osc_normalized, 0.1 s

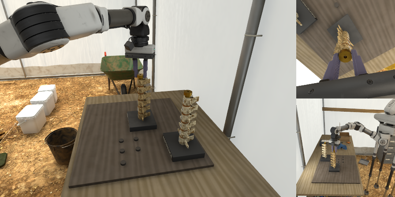R 798 -200 247, 1 0 -100, -54 84 0, 27. Base. Camera 293 -732 502, 64 62 -45, 70 -72 0

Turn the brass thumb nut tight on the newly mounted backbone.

[0.000, 0.000, 0.000, 0.000, 0.000, 0.000, 0.20, 0.000, 0.000, 0.000]
